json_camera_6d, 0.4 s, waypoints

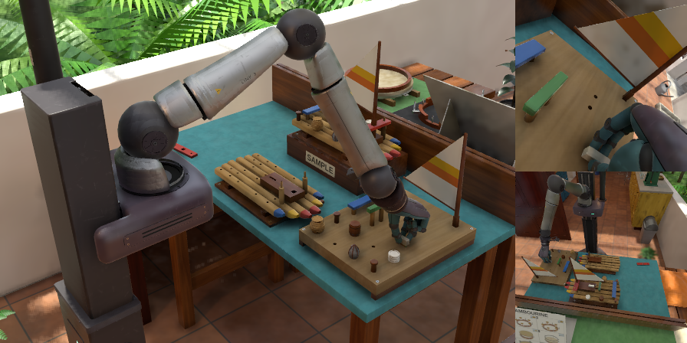R 344 156 1533, 3 86 50, 81 -32 50, 7, tips 15 36 124, 24 58 125, 6 58 125, -10 40 61, -21 40 56. Base. Camera 986, -3 -86 -50
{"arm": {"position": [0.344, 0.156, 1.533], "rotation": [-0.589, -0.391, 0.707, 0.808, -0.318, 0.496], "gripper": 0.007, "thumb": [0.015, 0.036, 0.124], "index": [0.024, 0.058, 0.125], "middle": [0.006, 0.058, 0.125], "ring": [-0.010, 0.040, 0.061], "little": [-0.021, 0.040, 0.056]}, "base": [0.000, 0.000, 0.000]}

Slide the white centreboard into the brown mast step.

{"arm": {"position": [0.343, 0.121, 1.512], "rotation": [-0.588, -0.392, 0.707, 0.808, -0.317, 0.496], "gripper": 0.000, "thumb": [0.017, 0.050, 0.119], "index": [0.023, 0.050, 0.123], "middle": [0.006, 0.053, 0.123], "ring": [-0.009, 0.041, 0.058], "little": [-0.021, 0.040, 0.053]}, "base": [0.000, 0.000, 0.000]}
